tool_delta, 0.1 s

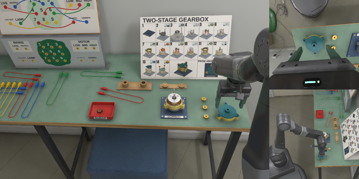R 328 798 662, 0 100 0, -100 0 8, 85. Base. Camera 861, -6 71 70, 100 8 0

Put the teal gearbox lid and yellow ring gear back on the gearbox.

R501500504 B500500500
